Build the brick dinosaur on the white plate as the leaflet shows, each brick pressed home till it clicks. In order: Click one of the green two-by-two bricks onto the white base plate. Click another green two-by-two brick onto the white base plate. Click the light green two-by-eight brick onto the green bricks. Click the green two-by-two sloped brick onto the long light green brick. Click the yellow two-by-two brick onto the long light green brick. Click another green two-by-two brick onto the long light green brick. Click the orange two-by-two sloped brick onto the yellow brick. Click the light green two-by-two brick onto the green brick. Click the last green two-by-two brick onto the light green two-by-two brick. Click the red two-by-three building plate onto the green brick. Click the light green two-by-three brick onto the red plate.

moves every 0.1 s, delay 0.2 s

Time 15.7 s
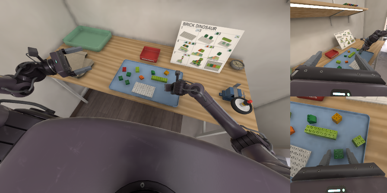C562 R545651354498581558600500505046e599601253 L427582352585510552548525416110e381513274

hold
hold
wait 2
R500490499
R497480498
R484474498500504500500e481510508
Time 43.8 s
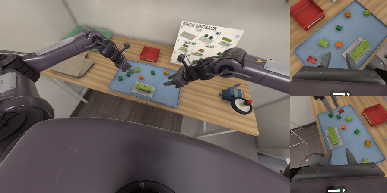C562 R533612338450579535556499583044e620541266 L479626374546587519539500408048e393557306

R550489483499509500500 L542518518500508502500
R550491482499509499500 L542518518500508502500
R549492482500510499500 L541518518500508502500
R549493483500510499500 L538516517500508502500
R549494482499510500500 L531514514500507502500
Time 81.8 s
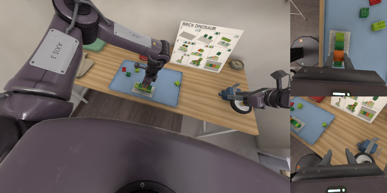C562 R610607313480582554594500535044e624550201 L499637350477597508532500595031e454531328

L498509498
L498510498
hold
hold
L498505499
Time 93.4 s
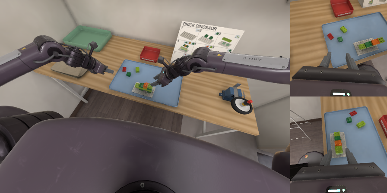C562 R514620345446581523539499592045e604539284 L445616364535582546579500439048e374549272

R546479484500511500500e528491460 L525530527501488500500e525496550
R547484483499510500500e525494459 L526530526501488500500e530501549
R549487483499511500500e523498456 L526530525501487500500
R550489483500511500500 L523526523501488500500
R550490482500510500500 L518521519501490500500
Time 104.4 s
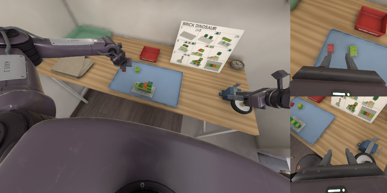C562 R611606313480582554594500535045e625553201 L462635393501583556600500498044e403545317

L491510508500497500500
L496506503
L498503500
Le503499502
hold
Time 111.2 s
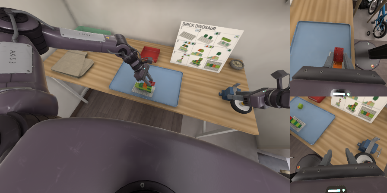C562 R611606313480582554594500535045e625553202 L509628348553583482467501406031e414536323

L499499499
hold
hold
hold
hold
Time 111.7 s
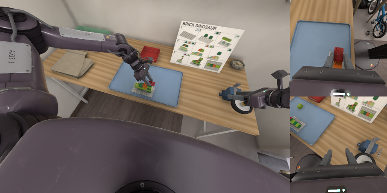C562 R610606313480582554594500535045e624553201 L509628347553583482467500406035e413536322

L498497500
L498488501
L497480504500497500500
L495480511500487499500
L492485519500477499504
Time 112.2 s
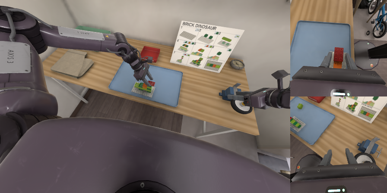C562 R610606313480582554594500535045e624553201 L508626347552583482467500406044e413535321

L490490524500473499500
L488495526500472499500
L488499528500472498500
L487503529500472499500
L486506529501472499500
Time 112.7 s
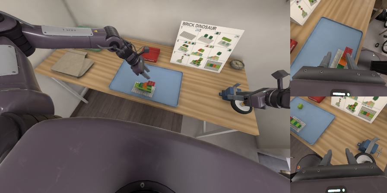C562 R610606313480582554594500535045e625553201 L505618358557582504507500400048e404536317

L486508530501472499500e500506501
L485510530501472499500e505505504
L485512530501472499500e508506506
L484514528501472499500
L484514528501472499500
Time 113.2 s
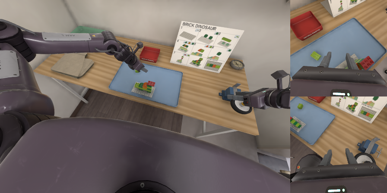C562 R610606313480582554594500535045e625553201 L497622375548581533557500418048e403540316

L484516527501472500500
L484517527502472500500
L485518524502472500500
L485519522501473500500
L487518518501475500500
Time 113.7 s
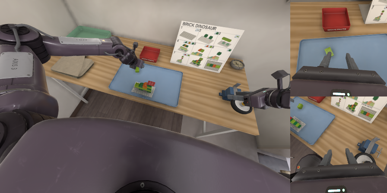C562 R610606313480582554594500535045e624553201 L489631391525580555591500459048e410545321

L489516513501477500500
L493512508501483500500
L495508504501490500500e516504505
L497504502e509500503
L498502500e505501501
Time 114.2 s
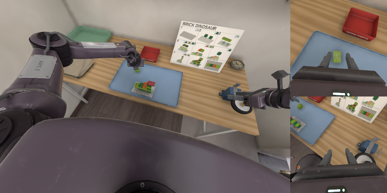C562 R610606313480582554594500535045e624553200 L483641400499579561600500502048e422553325

L498502499e501504500
L499500499500500500500e501504500
Le502500501
hold
hold
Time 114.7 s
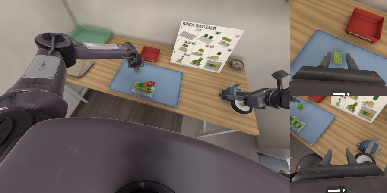C562 R610606313480582554594500535045e624553200 L482642400496579562600500505048e424553326

L498510500
L498520501
L498521500
L499515500500500499460
L499509499500500499460
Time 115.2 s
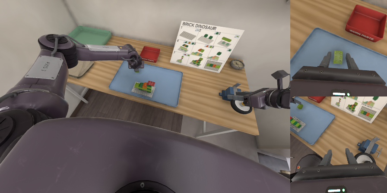C562 R610606313480582554594500535045e624553201 L482647401496579561600501505048e425555326

L499503499500500500460
L499501499500500500460
L499500499500500500469
hold
hold
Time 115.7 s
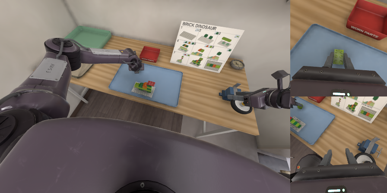C562 R610606313480582554594500535045e624553200 L482652401497579561600500505030e426557326

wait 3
L499489498
L500476497500502500500
L503462494500508500500
L505455488500515500500
L507458483500522500500
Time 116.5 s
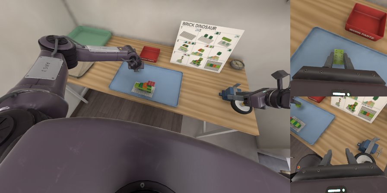C562 R610606312479582554594500535045e624553200 L482645400498579561600500502030e424555326

L509467479500526500500
L511475476500528499500
L511479474500528499500e475488486
L511483473500528500500e480489487
L512486472500528500500e483493488
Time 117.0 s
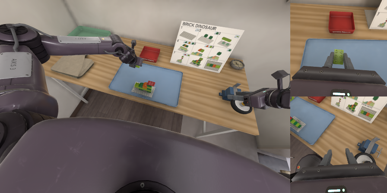C562 R610606313480582554594500535045e624553201 L488626389525579556591500459030e408544320

L511489471499528500500e487494490
L510491470499528500500
L510493470500529499500
L510494470500528499500
L509496470500528500500
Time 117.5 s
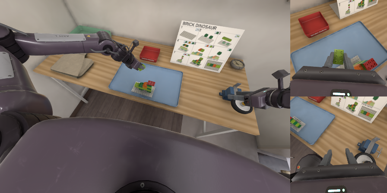C562 R610606313480582554594500535045e624553201 L494619374550579535557500418030e399539313

L508497471500528500500
L508499472500528500500
L507500473500528500500
L506501476500527500500e513492510
L504503479500524500500
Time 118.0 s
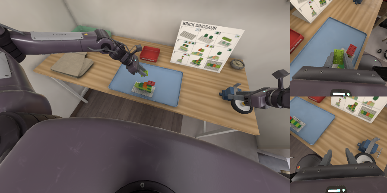C562 R611606313480582554594500535045e625553201 L500618358561579505507501400030e398538312

L502504484500519500500
L500504490499514500500
L500502494500509500500
L500503495500505500500
L499503497
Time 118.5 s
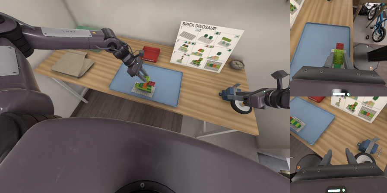C562 R610606313480582554594500535045e624553201 L501620350559579481470500405030e404536317

hold
hold
L499500499
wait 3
L507500497
L515500494
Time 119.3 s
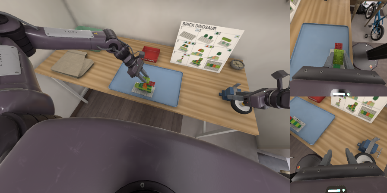C562 R610606313480582554594500535045e624553201 L502621349558579480467500406030e405536317

L519501493
L517502494
L511504496
L504506498
L501504499
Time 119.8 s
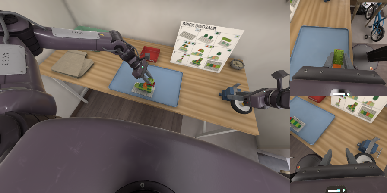C562 R610606313480582554594500535045e624553201 L509622346558579480467500406030e409537320

L501502500
L501502499
L500502497
L499505498
L498508499500500501500
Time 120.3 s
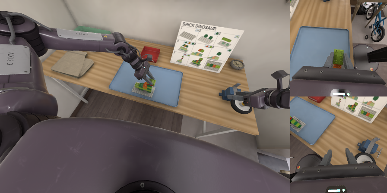C562 R611606313480582554594500535045e625553201 L511624346558579480467500406030e412538321

L497512499
L498516499
L498514499
hold
L498514498
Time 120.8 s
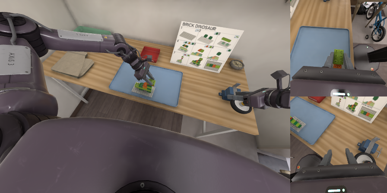C562 R611606313480582554594500535045e625553202 L511625347558579480467500406030e412538322

L498514498501499502500
hold
hold
L498507499500500502500
L499501499500500501518
L499499499
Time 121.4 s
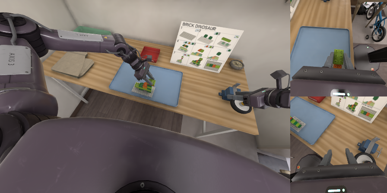C562 R611606313480582554594500535045e625552202 L511625347559579480467501406030e412538322

hold
hold
hold
hold
L499498500
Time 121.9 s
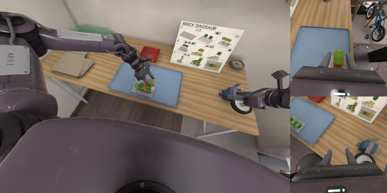C562 R610606313480582554594500535045e624553201 L511624346558579480467500406048e411538321

L498490500
L497480500
L490467502
L481460505e487482489
L469464509e482482485
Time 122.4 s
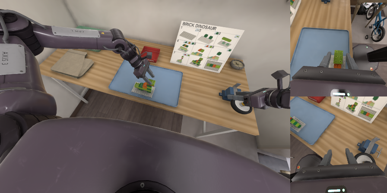C562 R610606313480582554594500535045e624553200 L510618346558579480467500405048e410536320

L459474513
L453484515
L453493515
L461501512
L471506509
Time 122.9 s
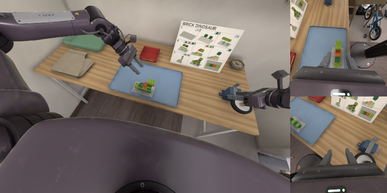C562 R610606313480582554594500535045e624553201 L490603353558579481468501405048e399529311

L484506505
L495503501
hold
hold
hold
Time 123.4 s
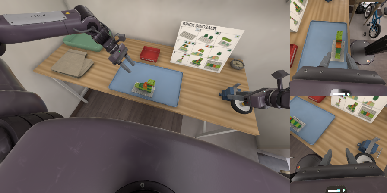C562 R611606313480582554594500535045e625553201 L480605357558579480467500406048e395529308

hold
hold
hold
hold
hold
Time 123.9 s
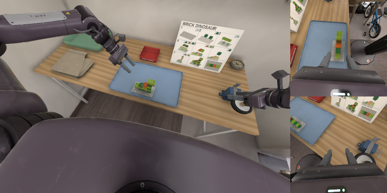C562 R611606313480582554594500535045e625553201 L480606357558579480467500406048e396529308

hold
hold
hold
hold
hold
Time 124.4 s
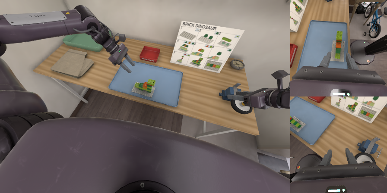C562 R611606313480582554594500535045e625553201 L480606357558579480467500406048e395529308

done
